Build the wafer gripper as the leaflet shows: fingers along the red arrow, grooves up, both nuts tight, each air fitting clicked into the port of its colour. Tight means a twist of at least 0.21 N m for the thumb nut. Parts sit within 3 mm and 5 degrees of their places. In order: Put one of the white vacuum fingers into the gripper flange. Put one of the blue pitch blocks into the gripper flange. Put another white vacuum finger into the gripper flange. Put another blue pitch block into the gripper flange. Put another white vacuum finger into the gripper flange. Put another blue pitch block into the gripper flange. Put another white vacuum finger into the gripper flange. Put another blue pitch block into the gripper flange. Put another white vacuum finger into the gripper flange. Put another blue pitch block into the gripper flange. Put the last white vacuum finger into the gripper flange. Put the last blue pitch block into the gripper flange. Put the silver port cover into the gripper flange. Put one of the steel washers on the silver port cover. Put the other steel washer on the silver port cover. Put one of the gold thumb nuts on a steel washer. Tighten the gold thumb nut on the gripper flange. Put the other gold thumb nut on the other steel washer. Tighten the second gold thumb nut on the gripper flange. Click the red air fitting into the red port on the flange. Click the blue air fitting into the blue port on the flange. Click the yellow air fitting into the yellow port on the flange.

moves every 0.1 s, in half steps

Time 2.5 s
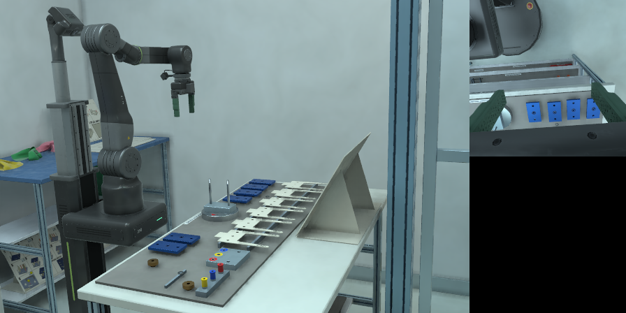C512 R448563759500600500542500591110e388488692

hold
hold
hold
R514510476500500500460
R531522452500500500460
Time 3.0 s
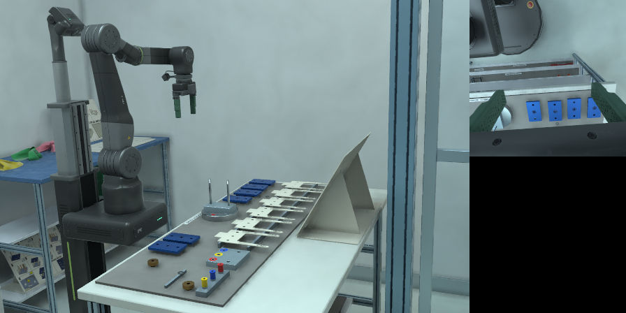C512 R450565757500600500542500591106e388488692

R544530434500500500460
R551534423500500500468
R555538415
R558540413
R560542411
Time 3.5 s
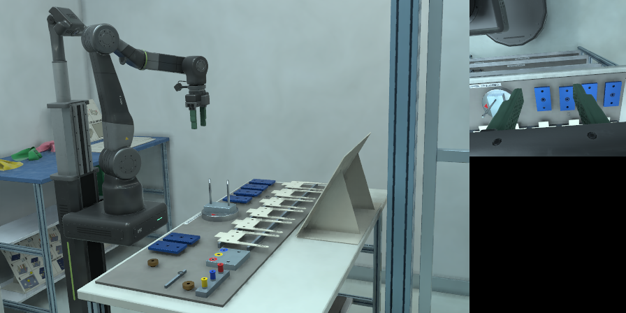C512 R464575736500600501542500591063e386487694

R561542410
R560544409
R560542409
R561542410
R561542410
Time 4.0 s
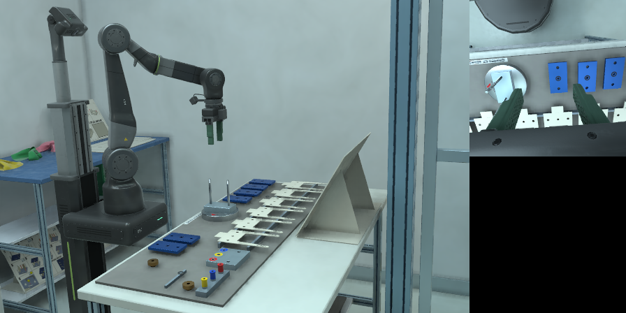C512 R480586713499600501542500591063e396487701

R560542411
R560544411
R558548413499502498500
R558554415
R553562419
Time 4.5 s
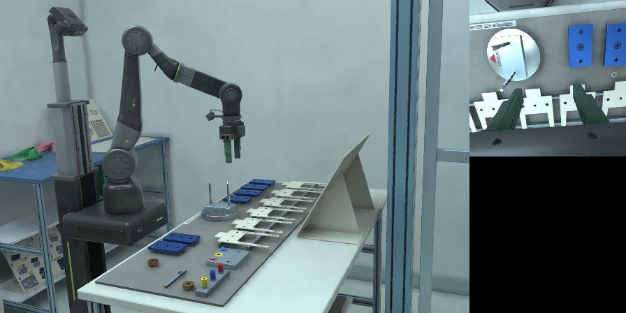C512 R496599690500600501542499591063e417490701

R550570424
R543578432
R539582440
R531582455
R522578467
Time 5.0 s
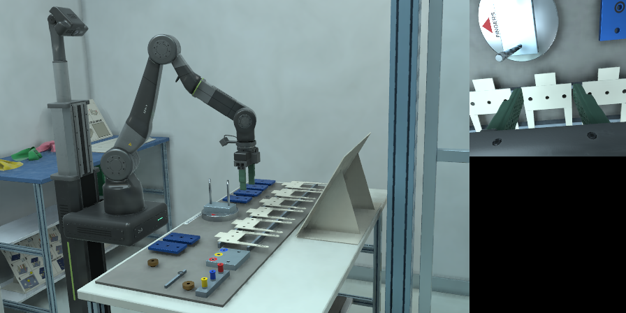C512 R507620675500600501542500591063e440498696

R514568479
R509554485
R502530493
R499510498
hold
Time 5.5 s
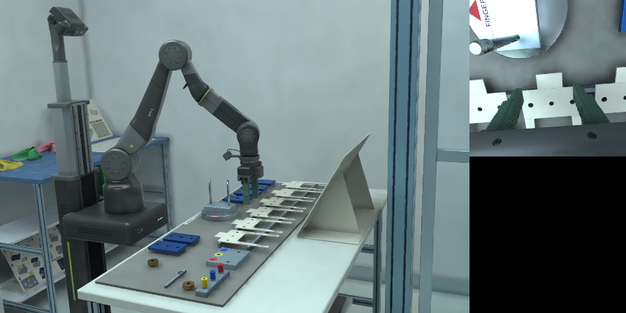C512 R508630672500600500542500591063e449503694

hold
hold
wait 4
R495522504
R495546507498500501500
R497550505
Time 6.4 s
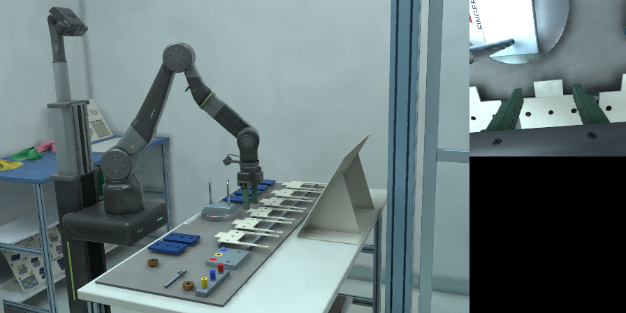C512 R508636673499600500542501591063e452505694

R498534501500500500460
R497518500502500499460
R497508500499500498460
hold
R500500500500500500500
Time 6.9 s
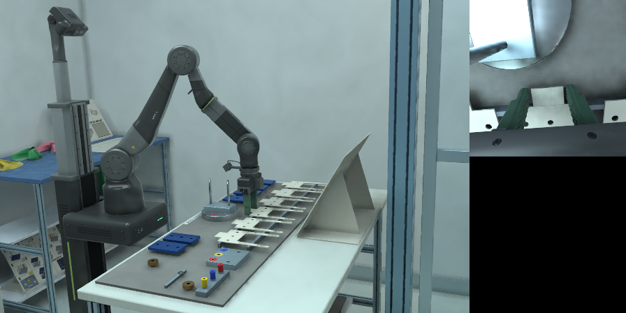C512 R508640673500600499542501591039e456508694

R499500498502500499460
R497500500500500500490
R497500500500500500490
R497500500500500500490
hold
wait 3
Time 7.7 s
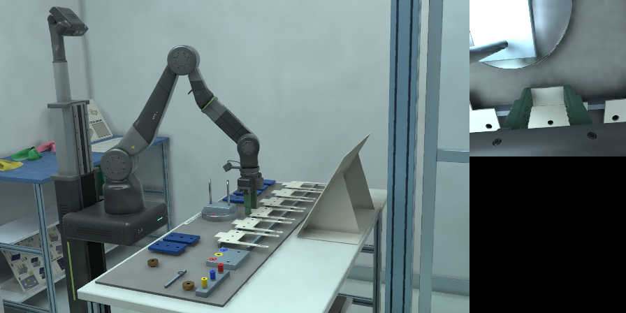C512 R508640673500600499542501591039e456508694

R496472501502504499500
R494442502502508499500
R489418506500518500500
R485412510500526500500
R482418509500532500500
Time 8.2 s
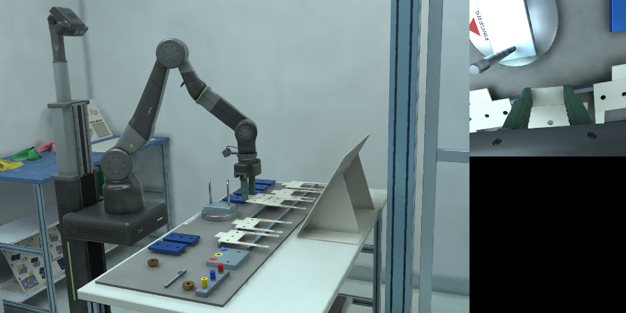C512 R506625674500600500553500585039e444501695

R480428511500536500500
R480438511500538500500
R480444511500538500500
R480450511500538500500
R480456511500538500500
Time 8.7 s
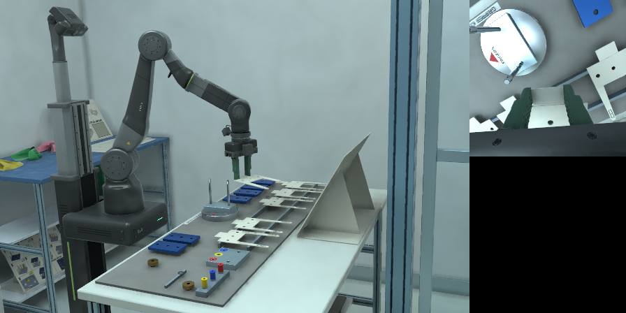C512 R501609677500600500579500561039e431494697

R479462512500538500500
R479468512500538500500
R480476511500538500500
R479484509500538500500
R478492510500538500500
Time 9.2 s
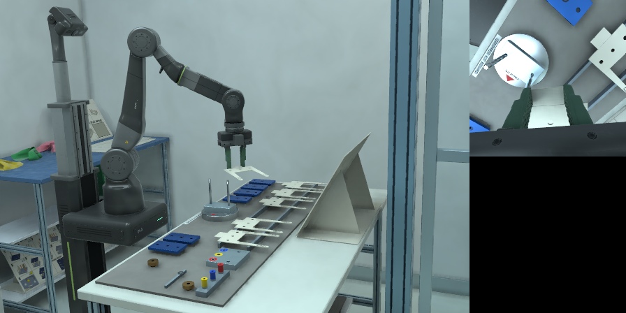C512 R496602680500600500595500530039e422491698

R479496512500538500500
R480502511499538498500
R480506511499536498500
R480510511500536500500
R479512509500538500500
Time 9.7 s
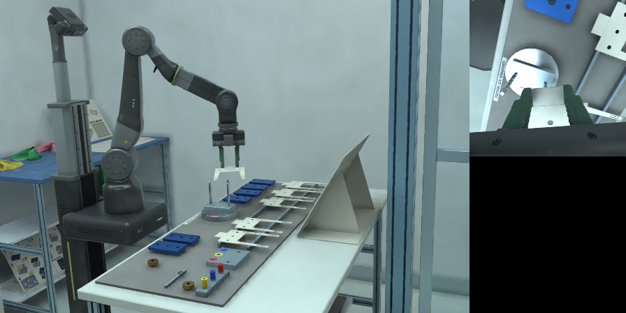C512 R491603683500600500600500495039e418490699

R479516509500538500500
R479520512500538500500
R479524512500538500500
R480524511500536500500
R488514504499522498500
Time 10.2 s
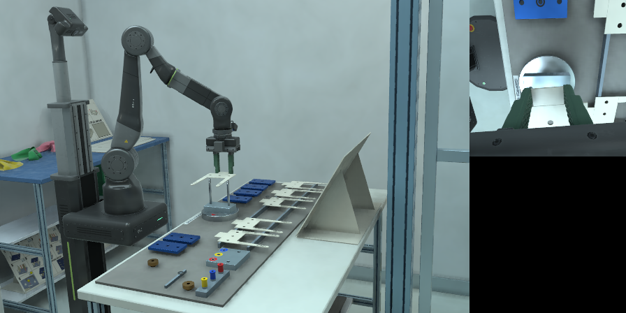C512 R486609686500600500592500461039e417490700

hold
hold
R498502501
R500508503
R500512500
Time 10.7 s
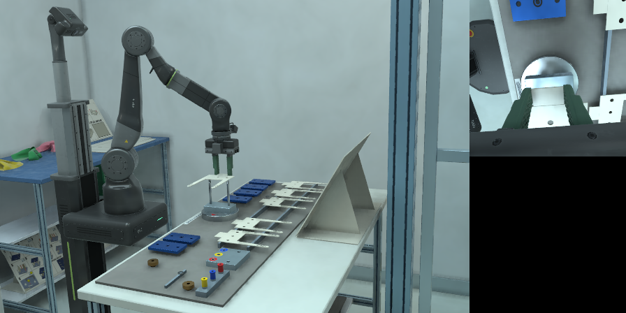C512 R485610686500600499591500458039e417490700

R500512500
R499508498
hold
hold
hold
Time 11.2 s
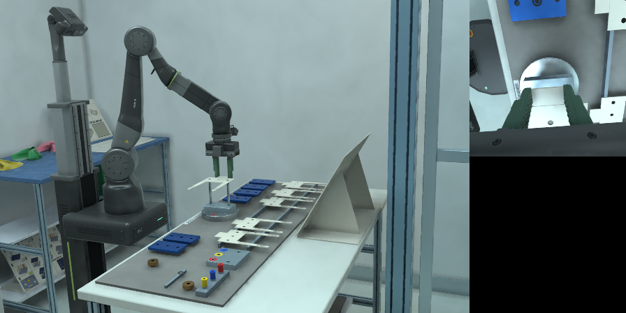C512 R486612686500600500591500458039e419490700

R498544501
R498586501
R500600500
R497586500501502502517
R496554498
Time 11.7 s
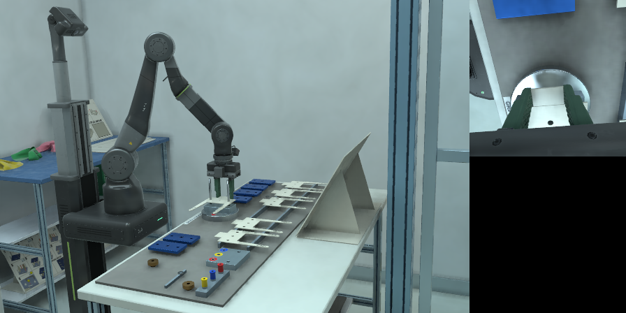C512 R486633686499600500591501458039e435496701

R497522500
R497502500499500498500
hold
hold
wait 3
R503486510500484500516
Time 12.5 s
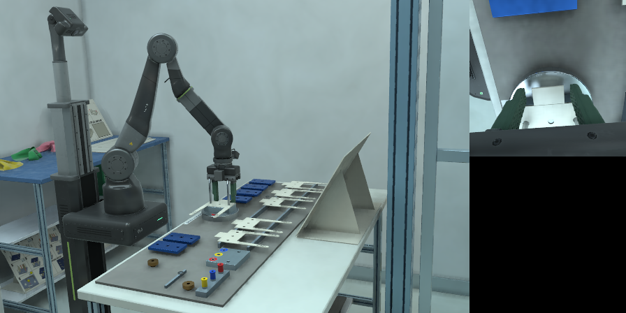C512 R485634686500600499591500458056e438497701

R508472519500468500500
R509468524500462500500
R509472524500462500500
R509478524500460500500
R509484524502460499500
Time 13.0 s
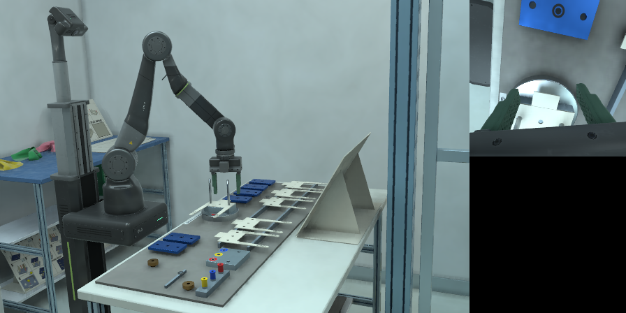C512 R488627692500600499599500490072e433495703

R509488524503462500500
R509492524501462502500
R509496524500462500500
R509500524500462500500
R509504524500462500500
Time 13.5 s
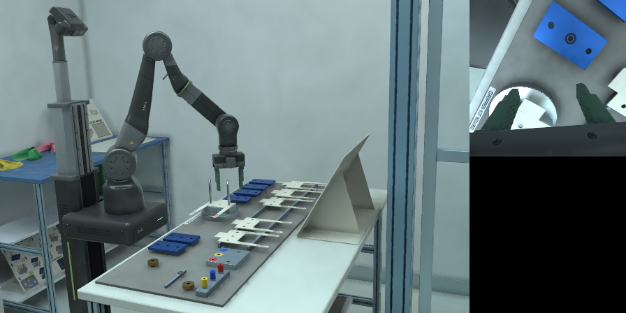C512 R491625698500600500597501525072e433495706

R509506524500462500500
R507506525500462500500
R507504522502462499500
R507504522502462499500
R509504524500462500500
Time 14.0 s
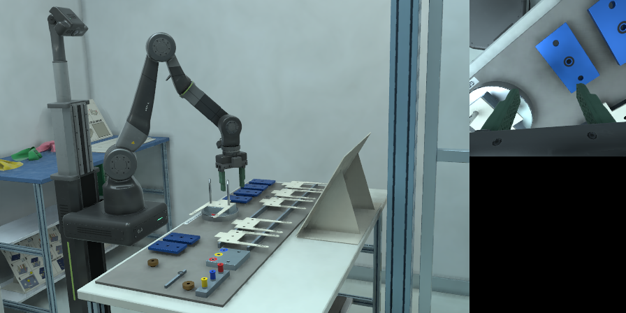C512 R493627705500600500582500557072e435496709

R509506524500462500500
R509506524500462500500
R507506522500462500500
R509506524500462500500
R509504524501462502500
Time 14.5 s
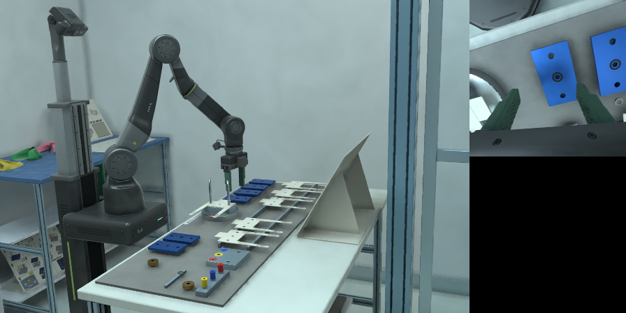C512 R496629711500600499557501582072e438498712

R509504521503466500500
R504502512502478499500
hold
hold
hold
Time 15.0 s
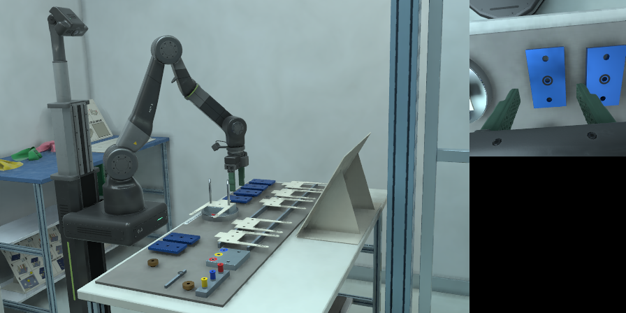C512 R497630714500600500542500591072e439499714

R497500500
hold
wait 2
R496526498
R496548498
R496550498
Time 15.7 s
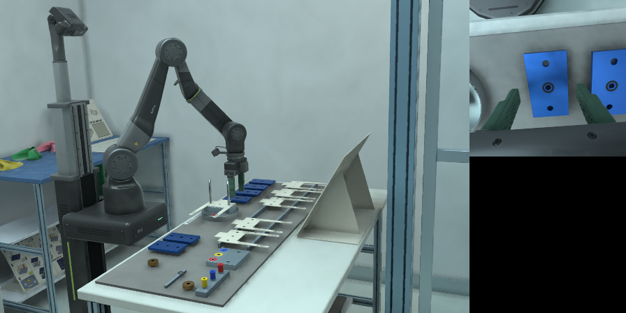C512 R497636714500600500542500591072e443501715

R497534500500500500460
R497520500500500500460
R499508498500500500460
hold
hold
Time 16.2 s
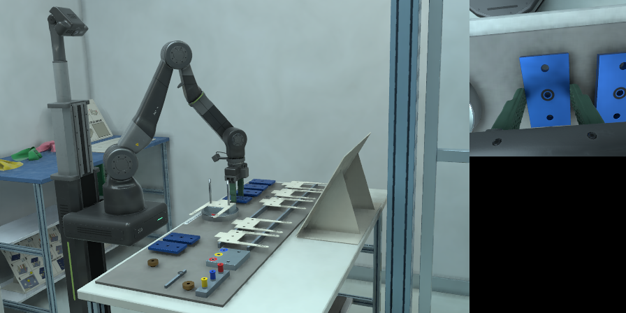C512 R497640714499600500542500591055e447504716

R497500500500500500460
R497500500500500500490
R497500500500500500490
R499500498500500500490
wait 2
R495476494
R492452486
R486434473
R483428463
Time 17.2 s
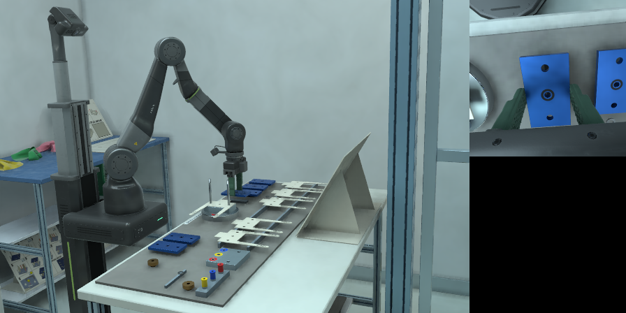C512 R495632712499600500542500591055e440499713

R481420454
R477418449
R474420442
R472426436
R469442430
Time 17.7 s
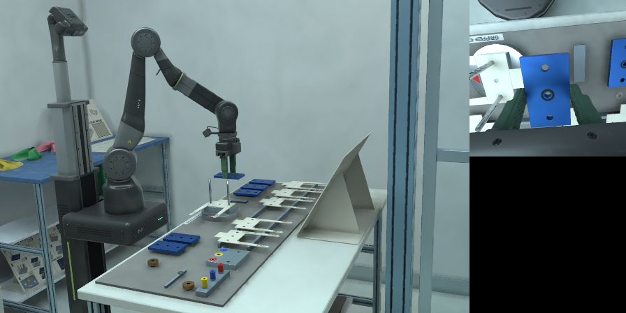C512 R489611697500600500542500591055e421491703

R469458425
R468478428
R470494434
R475506443
R482510455
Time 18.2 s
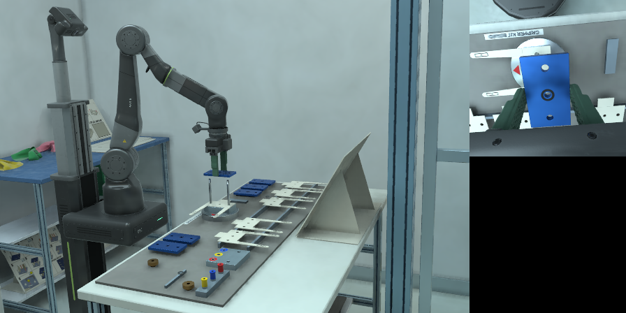C512 R482606679499600500542500591055e413489698

R490508475
R495502491
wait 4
R500498500
hold
hold
